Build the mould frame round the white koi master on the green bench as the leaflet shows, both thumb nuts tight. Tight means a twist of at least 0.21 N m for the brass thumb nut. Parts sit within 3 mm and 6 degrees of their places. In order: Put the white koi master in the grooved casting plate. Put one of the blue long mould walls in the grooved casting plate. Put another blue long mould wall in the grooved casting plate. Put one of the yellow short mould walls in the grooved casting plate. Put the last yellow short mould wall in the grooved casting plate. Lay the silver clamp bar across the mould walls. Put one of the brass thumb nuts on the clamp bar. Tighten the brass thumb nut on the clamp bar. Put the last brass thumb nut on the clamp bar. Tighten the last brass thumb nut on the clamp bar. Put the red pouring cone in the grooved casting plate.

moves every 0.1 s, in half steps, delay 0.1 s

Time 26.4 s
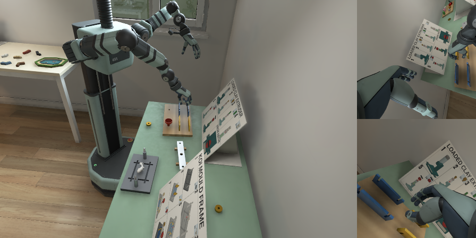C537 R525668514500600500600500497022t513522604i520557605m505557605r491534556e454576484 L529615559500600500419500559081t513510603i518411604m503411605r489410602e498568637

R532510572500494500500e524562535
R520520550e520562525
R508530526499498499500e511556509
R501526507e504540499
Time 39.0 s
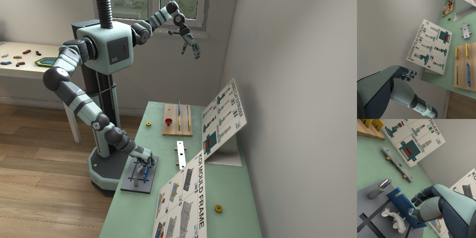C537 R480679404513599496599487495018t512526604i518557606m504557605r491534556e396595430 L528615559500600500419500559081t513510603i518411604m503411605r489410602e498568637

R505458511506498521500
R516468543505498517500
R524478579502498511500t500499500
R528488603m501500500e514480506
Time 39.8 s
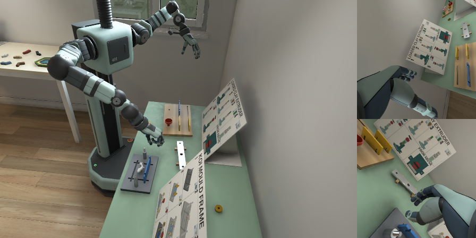C537 R489670433500600500600500496022t512522604i520557606m506557605r491534556e405585433 L528615559500600500419500559081t513510603i518411604m503411605r489410602e498568637

R532496610501498501500
R532496613
R529494613500498500500
R529494613e561498530
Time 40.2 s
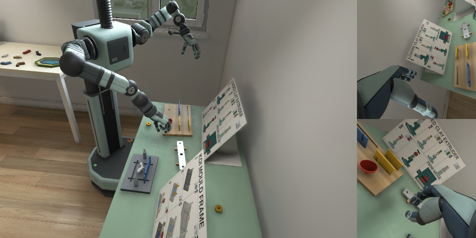C537 R496670455499600500600501497022t512522604i520557606m506557605r491534556e416582438 L529615559500600500419500559081t513510603i518411604m503411605r489410602e498568637

R530494611501498499500
R527496611
R527494611500498500500
R527494611500498500500
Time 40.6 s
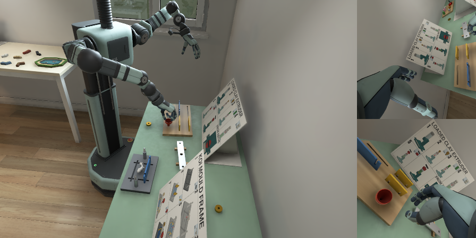C537 R502669478500600500600500498022t512522604i520557606m506557605r491534556e431582447 L529615559500600500419500559081t513510603i518411604m503411605r489410602e498568637

R530494611e569508562
R529496610500498500500e566512567
R527496608
R526494607
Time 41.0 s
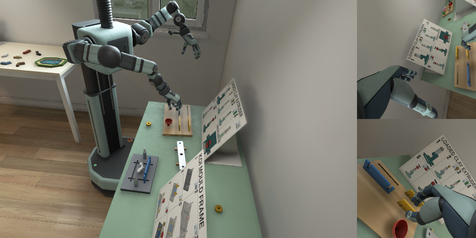C537 R509668502500600500600500500022t512522604i520557606m506557605r491534556e445583461 L529615559500600500419500559081t513510603i518411604m503411605r489410602e498568637

R525496603501498499500
R521504590
R516514570
R509524541
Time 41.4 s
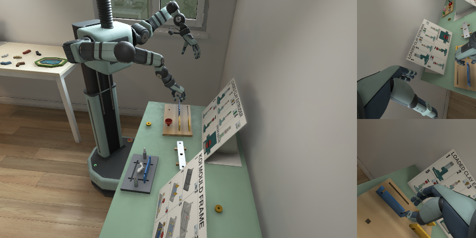C537 R515669521500600500600500500022t512522604i520557606m506557605r491534556e454585476 L529615559500600500419500559081t513510603i518411604m503411605r489410602e498568637

R502530517
R499520501
hold
hold
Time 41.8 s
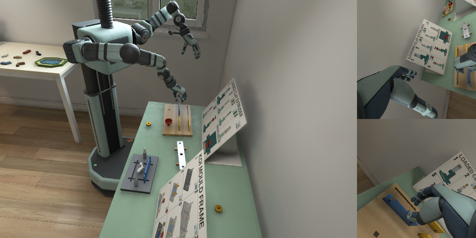C537 R516673525500600500600500500022t512522604i520557606m506557605r491534556e456588479 L529615559500600500419500559081t513510603i518411604m503411605r489410602e498567637

hold
hold
hold
hold
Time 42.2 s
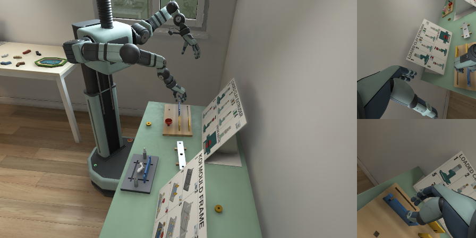C537 R516673525500600500600500500022t512522604i520557606m506557605r491534556e456588479 L529615559500600500419500559081t513510603i518411604m503411605r489410602e498568637

R497498497
hold
R496500498
hold
hold
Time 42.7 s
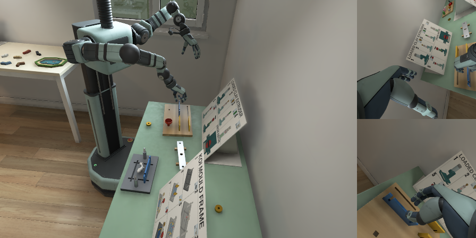C537 R516674525500600500600500500022t512522604i520557606m506557605r491534556e455588479 L529615559500600500419500559081t513510603i518411604m503411605r489410602e498568637

R497514500
R497528500
R497534500
R497530500e503530500
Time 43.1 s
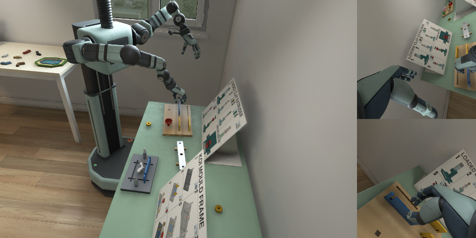C537 R516677525500600500600500500022t512522604i520557606m506557605r491534556e456591479 L529615559500600500419500559081t513510603i518411604m503411605r489410602e498568637

R497526500
R496522498
R497514500
hold
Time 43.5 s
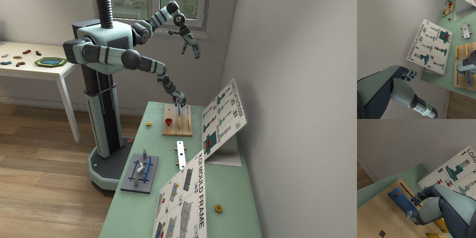C537 R516683525500600500600500501022t512522604i520557606m506557605r491534556e456595479 L529615559500600500419500559081t513510603i518411604m503411605r489410602e498568637

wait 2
Rt500503500i499498500m499498500
hold
Rt500503500
Rt500504500i499498500m499498500
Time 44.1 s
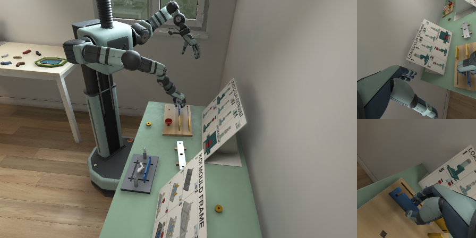C537 R516683525500600500600500501018t513525604i519555606m505555605r491534556e456595479 L529615559500600500419500559081t513510603i518411604m503411605r489410602e498568637

Rt500504500m499498500
Rt500504500i500498500m499498500
Rt501504500i500498500m499497500
Rt501505500i500498500
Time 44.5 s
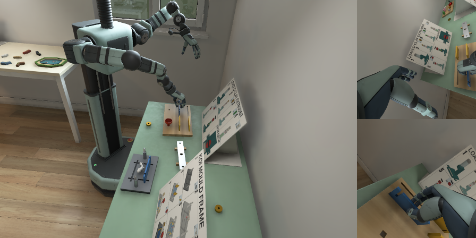C537 R516683525500600500600500501012t513529604i518553606m504553605r491534556e456595479 L529615559500600500419500559081t513510603i518411604m503411605r489410602e498568637

Rt501505499i500497499m500497499
Rt501505499m500497499
Ri500497499m500497499
Rt500505499i500498500
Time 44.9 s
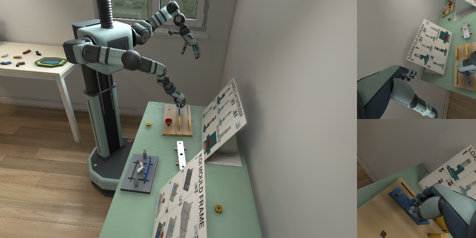C537 R516683525500600500600500501004t514534604i518551605m503550605r491534556e456595479 L529615559500600500419500559081t513510603i518411604m503411605r489410602e498568637

Rt500506498m500497499
R497492500t500507498i499498500
R497486500t500508498
R497482500
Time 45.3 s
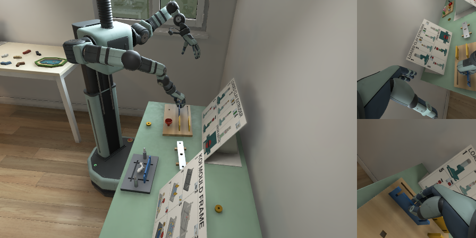C537 R516682525500600500600500501003t513535604i518550606m503550605r491534556e456594479 L529615559500600500419500559081t513510603i518411604m503411605r489410602e498568637

R496478498t499507497i500497499
R497466500t499505498
R496452498
R490438493
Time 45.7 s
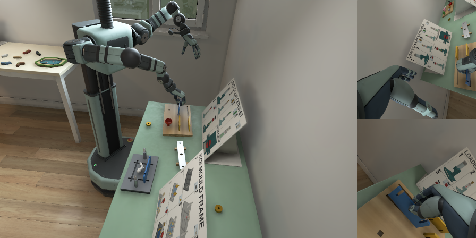C537 R516677525500600500600500501002t513536604i518551606m503550605r491534556e456590478 L529615559500600500419500559081t513510603i518411604m503411605r489410602e498568637

R479432481
R455452457500502500500
R431480435e461480429
R421496421500504500500
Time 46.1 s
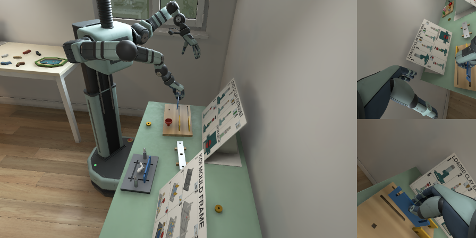C537 R510666519500600500600500500002t513535604i518551606m503550605r491534556e450581469 L529615559500600500419500559081t513510603i518411604m503411605r489410602e498568637

R417502417
R416504419
R418504424499502501500e432498424
R418504421499504501500
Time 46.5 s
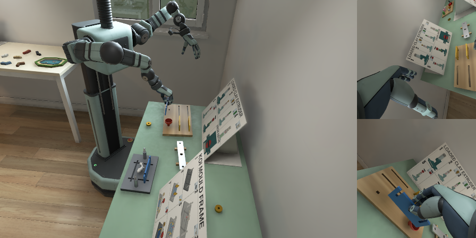C537 R493667502501600500600499498002t513535604i518551606m503550605r491534556e437579452 L529615559500600500419500559081t513510603i518411604m503411605r489410602e498568637

R419504419
R422504414500502500500
R428506411500502500500
R435506404e370526440
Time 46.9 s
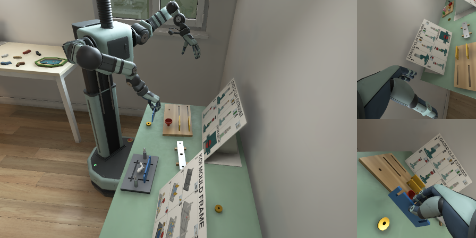C537 R476668485500600500600500496002t513535604i518551606m503550605r491534556e415581437 L529615559500600500419500559081t513510603i518411604m503411605r489410602e498568637

R447504399499502501500e366532453
R461504394499504501500e379526470
R471506390
R484504386500504500500
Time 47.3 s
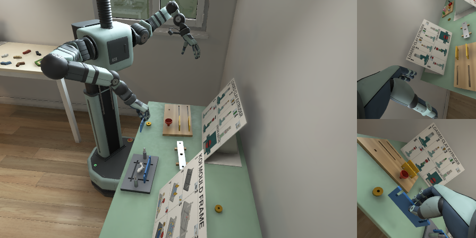C537 R466669465500600500600500494002t513535604i518551606m503550605r491534556e389586431 L528615559500600500419500559081t513510603i518411604m503411605r489410602e498568637

R493504387
R498504390
R498504390499502501500
R500504388
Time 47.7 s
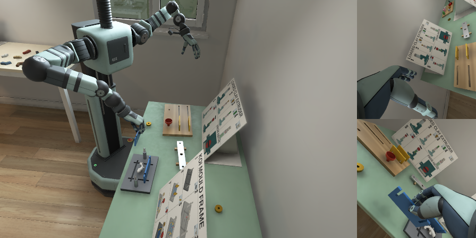C537 R465670441500600500600500493002t513535604i518551606m503550605r491534556e379588431 L528615559500600500419500559081t513510603i518411604m503411605r489410602e498568637

R500504388499504499500
R499504391
R499504397e517508498
R500510412500502500500e524514497
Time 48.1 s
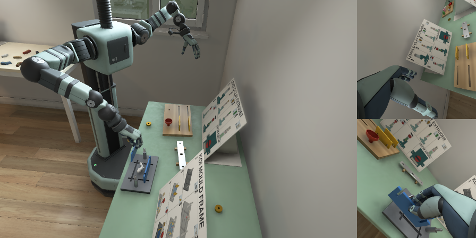C537 R465671418500600500600500491002t513535604i518551606m503550605r491534556e381589430 L528615559500600500419500559081t513510603i518411604m503411605r489410602e498568637

R499522432
R497530462500502500500
R498530486
R497518497
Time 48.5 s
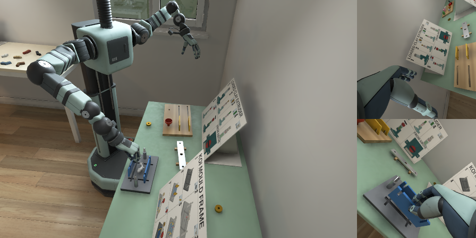C537 R465676405500600501599500490002t513535604i518551606m503550605r491534556e385592430 L529615559500600500419500559081t513510603i518411604m503411605r489410602e498568637

hold
hold
R500498503
hold
hold
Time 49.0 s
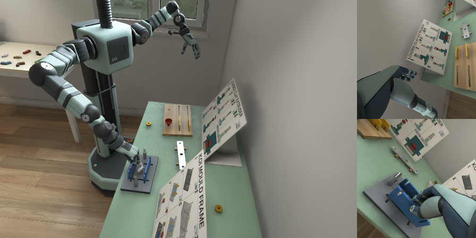C537 R465678405500600501599500489002t513535604i518551606m503550605r491534556e385593430 L528615559500600500419500559081t513510603i518411604m503411605r489410602e498568637

hold
hold
hold
R500498503
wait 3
R497500503503498497500
R497500503503498494500
R497500503502496493500
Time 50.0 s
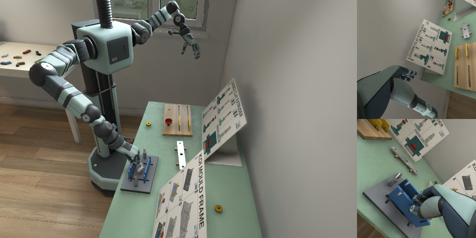C537 R465678406501600502600499490002t513535604i518551606m503550605r491534556e385593430 L528615559500600500419500559081t513510603i518411604m503411605r489410602e498568637

R497502503502494490500
R496506501503496492500
R496508501502498493500
hold
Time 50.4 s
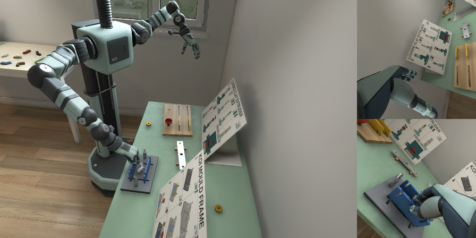C537 R465679406507600504600493493002t513535604i518551606m503550605r491534556e383595430 L528615559500600500419500559081t513510603i518411604m503411605r489410602e498568637

R500502503
hold
hold
hold
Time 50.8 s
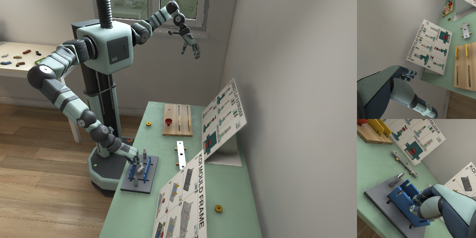C537 R465680406508600503599492493002t513535604i518551606m503550605r491534556e383596430 L528615559500600500419500559081t513510603i518411604m503411605r489410602e498568637

R499500501500498500500
R497502500
R497504500
R499502501
R499502501
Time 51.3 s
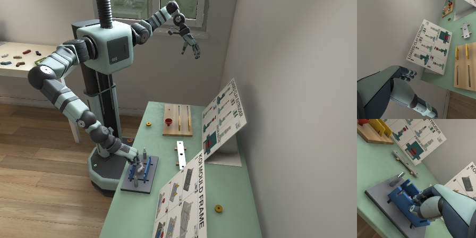C537 R465681406508600504600492494002t513535604i518551606m503550605r491534556e383596430 L528615559500600500419500559081t513510603i518411604m503411605r489410602e498568637

R499502501
R499504501
R499504501
R499504501
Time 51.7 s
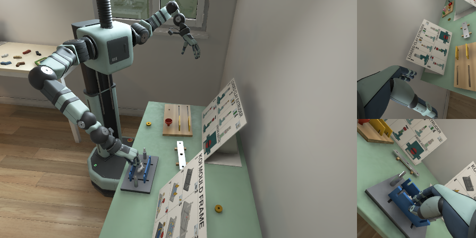C537 R465682406508600504600492494002t513535604i518551606m503550605r491534556e384597430 L528615559500600500419500559081t513510603i518411604m503411605r489410602e498568637

R499504501
hold
hold
R497500503
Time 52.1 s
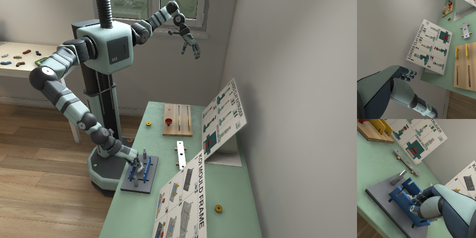C537 R465683406508600504600492494002t513535604i518551606m503550605r491534556e384597430 L528615559500600500419500559081t513510603i518411604m503411605r489410602e498568637

hold
hold
R500500503t499501500i500498500m500499500
Rt501500500i500500501m500500501
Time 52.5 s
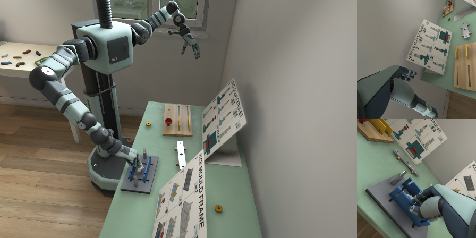C537 R465683406508600504600492494003t513535604i518551606m503550605r491534556e384597430 L528615559500600500419500559081t513510603i518411604m503411605r489410602e498568637

R501500501t500499500i500501500m500501500
hold
R501498501t500499499i500501499m500501499
R501496501t500499500i500502500m500502500
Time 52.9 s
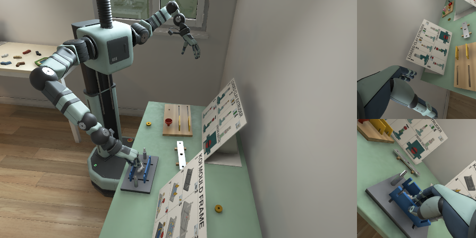C537 R465683406508600504600492494005t513534604i518552606m503551605r491534556e385597430 L528615559500600500419500559081t513510603i518411604m503411605r489410602e498568637

R501488501t500495500i500505500m500505500
R501480501t500490500i501506500m501507500
R499468501t500490500
R499456501499500501500i501501499m502502500
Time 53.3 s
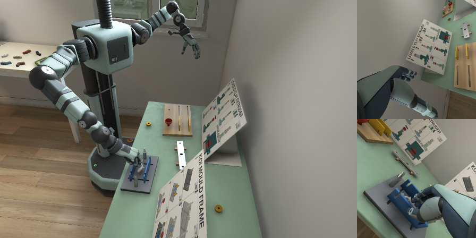C537 R466679406508600504600492494019t513526604i519557606m504558605r491534556e384595430 L528615559500600500419500559081t513510603i518411604m503411605r489410602e498568637

R499440501497500506500i501499500m501499501
R505432509495498510500m501498500
R520436533495498510500
R536450562497498508500e523472504
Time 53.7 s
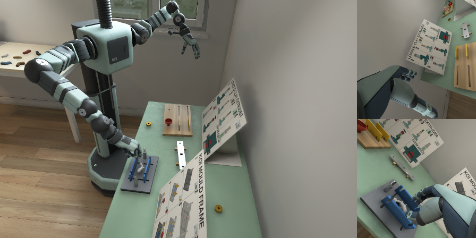C537 R467667408503600501600497495021t513523604i520557606m505557605r491534556e383588430 L528615559500600500419500559081t513510603i518411604m503411605r489410602e498568637

R548472584498498507500e532482503
R553492595
R556502601500498500500
R555504599
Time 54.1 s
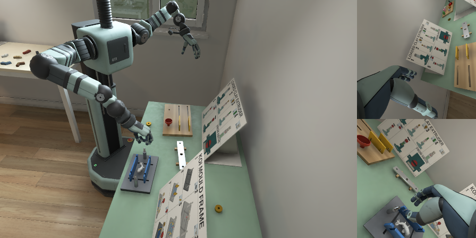C537 R478664426500600500600500496021t513523604i520556606m505556605r491534556e391585431 L529615559500600500419500559081t513510603i518411604m503411605r489410602e498568637

R555502599501498499500
R556502601
R556504601500498500500e577500518
R556504598e578504522
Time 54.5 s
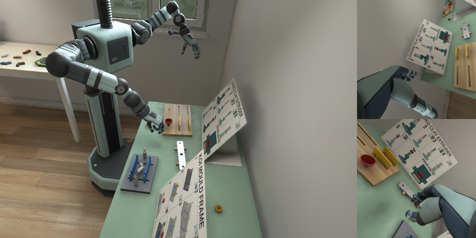C537 R490665447500600500600500497021t513523604i520556606m505556605r491534556e405583434 L528615559500600500419500559081t513510603i518411604m503411605r489410602e498568637

R556502598500498500500
R553502598501498499500
R555502599501496499500
R553502598
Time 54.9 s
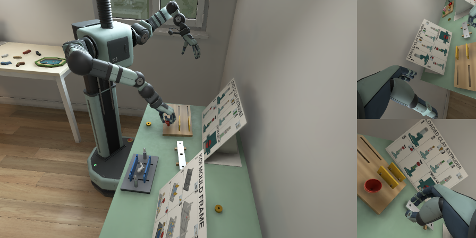C537 R502666467500600500600500499021t513523604i520556606m505556605r491534556e422583441 L529615559500600500419500559081t513510603i518411604m503411605r489410602e498568637

R555502597e579512552
R551504592
R541512579500498500500
R532518561
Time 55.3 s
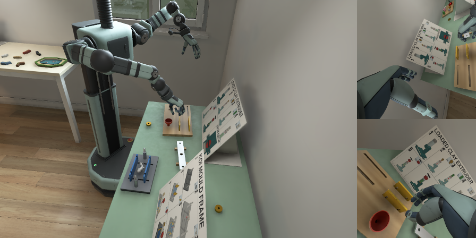C537 R514667486500600500600500500021t513523604i520556606m505556605r491534556e438585452 L529615559500600500419500559081t513510603i518411604m503411605r489410602e498568637

R516528534
R507530513
R499522501
hold
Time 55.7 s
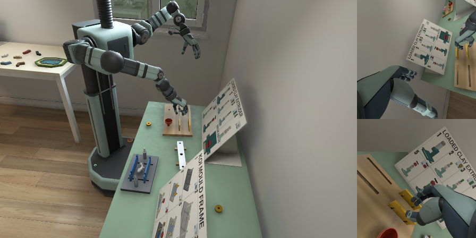C537 R516673490500600500600500500021t513523604i520556606m505556605r491534556e442589456 L529615559500600500419500559081t513510603i518411604m503411605r489410602e498568637

hold
hold
hold
hold
